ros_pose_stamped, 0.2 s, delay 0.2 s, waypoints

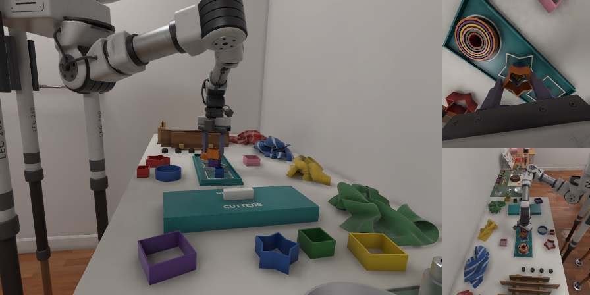R 492 295 71, 0 0 -100, 98 -22 0, 54. Base. Camera 716 -566 272, -22 95 -21, 97 23 4
pose: {position: {x: 0.4916, y: 0.2953, z: 0.0710}, orientation: {x: -0.782, y: -0.624, z: 0.001, w: 0.000}}
gripper: {position: 0.0540}
base: {forward: 0.0000, left: 0.0000, turn_left: 0.000}

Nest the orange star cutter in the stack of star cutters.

pose: {position: {x: 0.4916, y: 0.2953, z: 0.0510}, orientation: {x: -0.782, y: -0.624, z: 0.001, w: 0.000}}
gripper: {position: 0.0502}
base: {forward: -0.0004, left: 0.0001, turn_left: 0.000}
